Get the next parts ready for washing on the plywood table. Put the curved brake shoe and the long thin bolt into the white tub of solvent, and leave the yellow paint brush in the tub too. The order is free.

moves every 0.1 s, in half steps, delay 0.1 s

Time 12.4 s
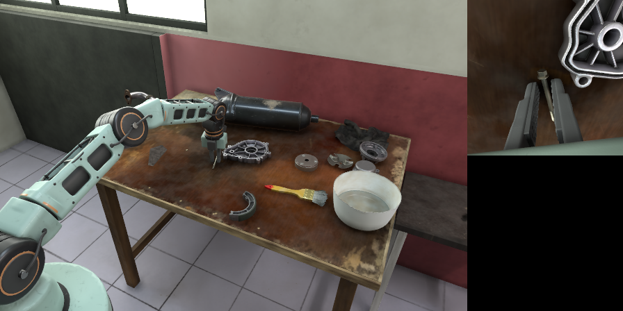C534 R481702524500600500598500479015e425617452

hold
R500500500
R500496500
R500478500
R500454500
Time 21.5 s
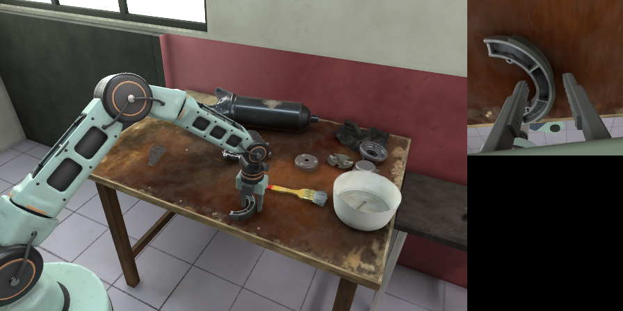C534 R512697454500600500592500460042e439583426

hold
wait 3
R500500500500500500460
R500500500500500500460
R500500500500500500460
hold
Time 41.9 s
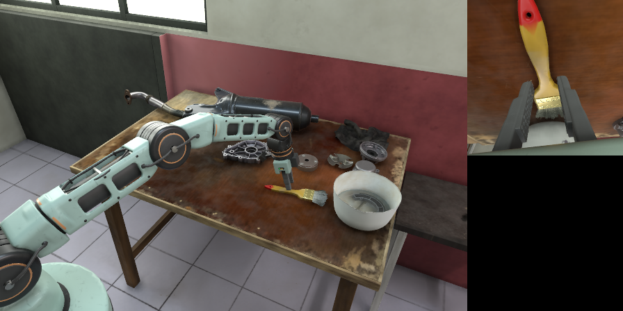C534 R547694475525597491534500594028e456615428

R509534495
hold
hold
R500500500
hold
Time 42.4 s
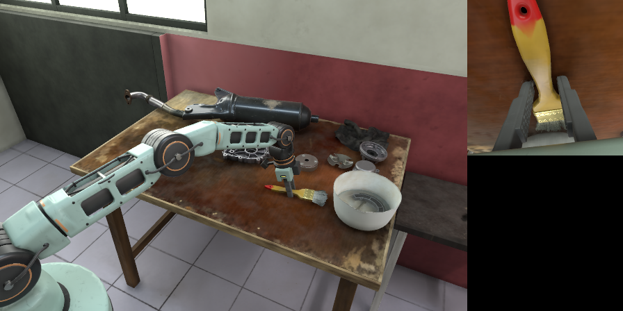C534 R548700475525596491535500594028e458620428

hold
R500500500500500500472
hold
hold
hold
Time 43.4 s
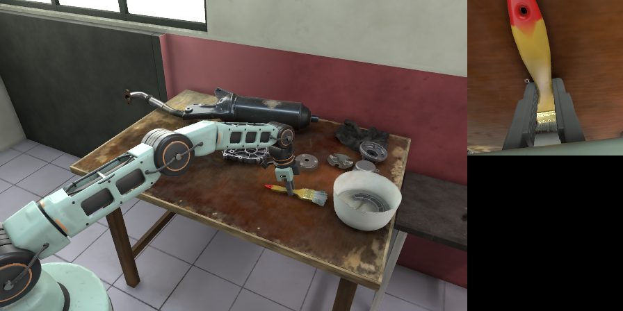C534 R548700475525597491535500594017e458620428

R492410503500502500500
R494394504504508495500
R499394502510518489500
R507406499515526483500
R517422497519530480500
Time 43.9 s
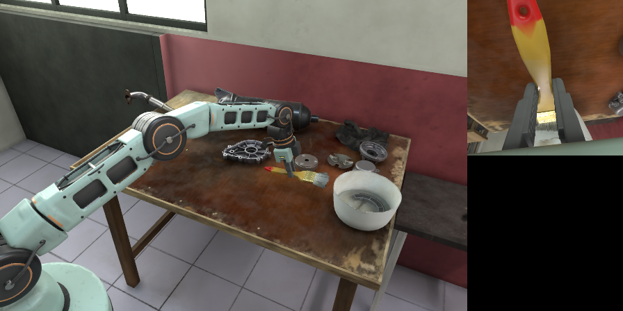C534 R547679475528596493541495591017e454608427

R528436493519530478500
R538446490520530481500
R548456483522530482500
R559466480523530480500
R561476479523528480500
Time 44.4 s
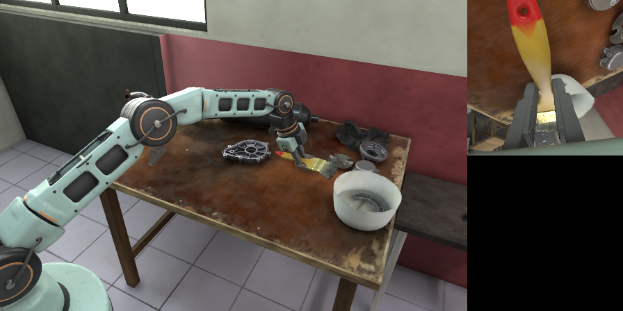C534 R555666473541591500559473576017e450597425

R563486480525528481500
R564490478527528482500
R565492476527528482500
R564492478527526482500
R563494480528526483500
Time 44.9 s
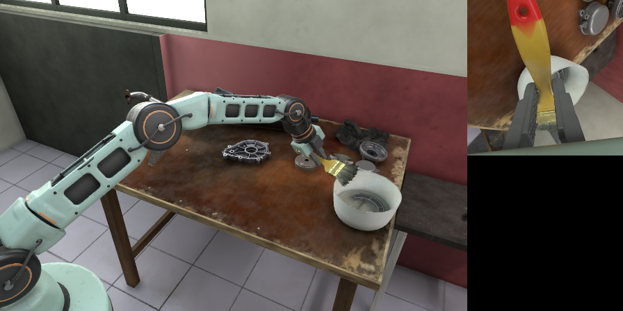C534 R570663468554584507569451553017e454598422

R568494475528524484500
R574494471527522486500
R569494473520516490500
R553498479512510494500
R533498487506504496500
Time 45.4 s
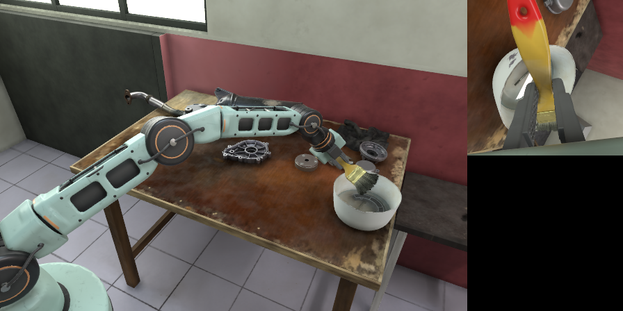C534 R586662463564576512570436530017e461605418

hold
hold
hold
hold
hold
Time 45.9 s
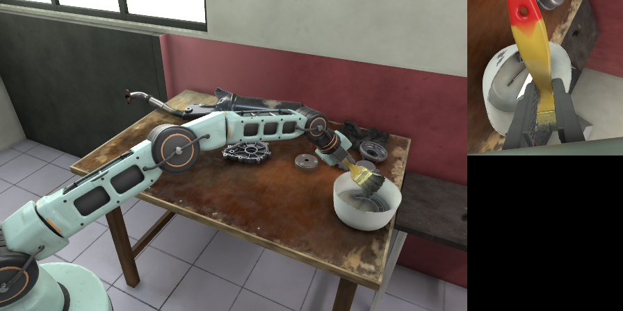C534 R589662462565575513570434528017e464609416

R501508498505500503500
R504520497513500506500
R506538496523500511500
R508550497532500516500
R509552495536500517500
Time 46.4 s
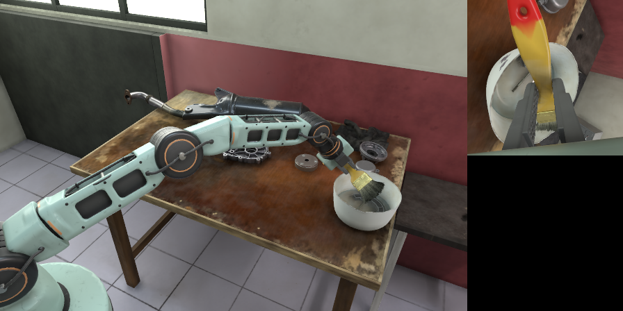C534 R590667462561577520573436522017e466610414

R510550494534500517500
R508540493527500513500
R506530492518500509500
R505524489513500506500
R505520489509500504500
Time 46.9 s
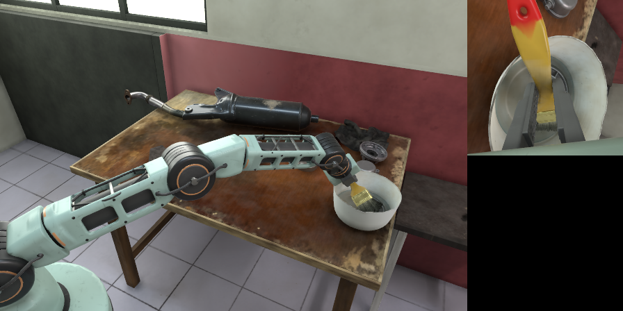C534 R591677461552577537580441508017e472617405

R505512489
R503506495502500501521
hold
R498500499
hold
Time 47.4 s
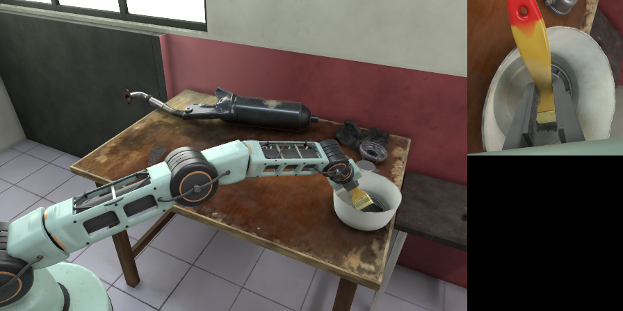C534 R592679459551576539581442506017e474619402

hold
hold
hold
hold
hold
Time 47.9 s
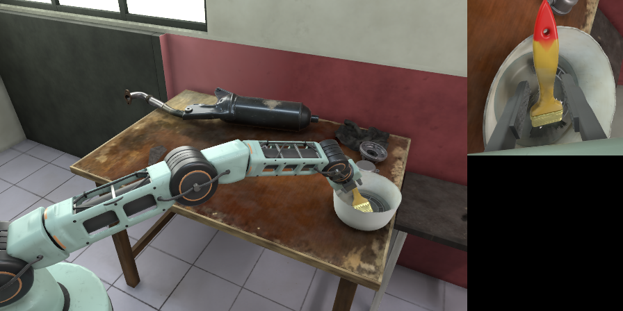C534 R592679459551576539581442506038e474618402

hold
R494480495
R486456489
R476420482
R468396478500500500540
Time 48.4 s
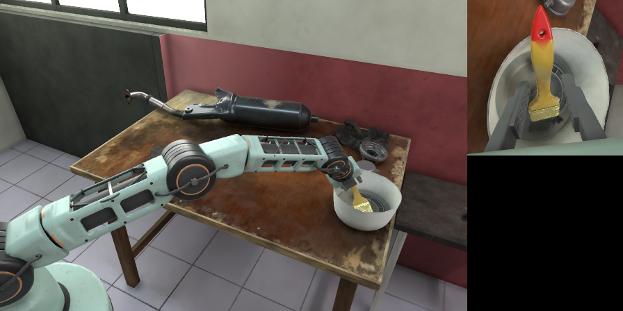C534 R591674458552576539581442506038e473614402

R467380477500500500540
R465376476500500500540
R466382474499500502540
R464396474499500502540
R469420476500500500531
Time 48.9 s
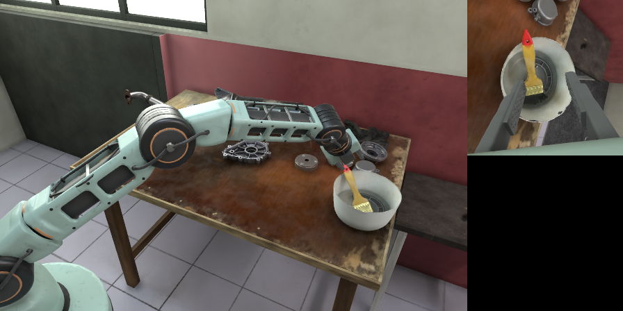C534 R583648452552576539581442506061e465591399

R477448482
R489474490
hold
R500496500
hold
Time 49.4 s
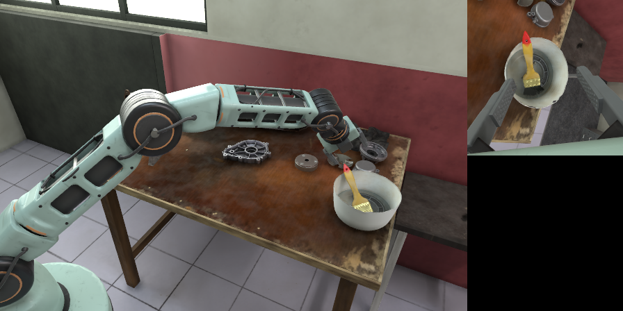C534 R579639449552576539581442506080e459581396

hold
hold
hold
hold
hold
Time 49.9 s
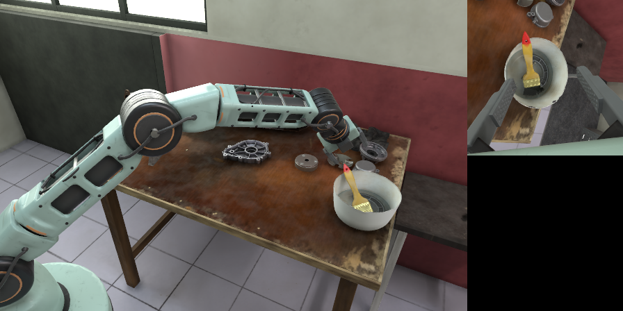C534 R580638449552576539581442506080e459581396

hold
hold
hold
hold
hold
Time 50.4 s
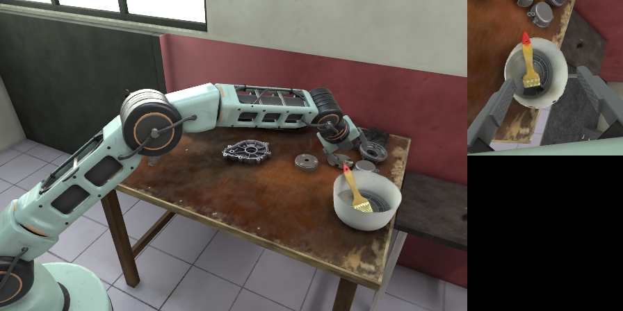C534 R580638449552576539581442506080e459581396

hold
hold
hold
hold
hold
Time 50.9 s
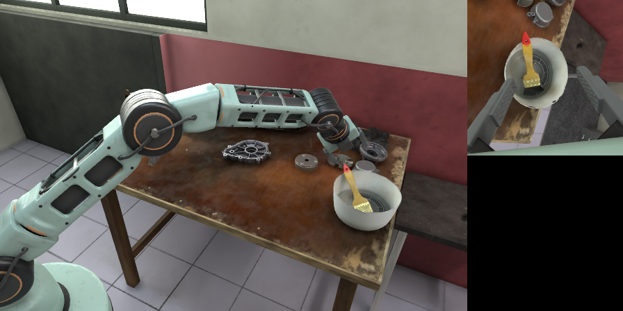C534 R580638449552576539581442506080e459581396

done
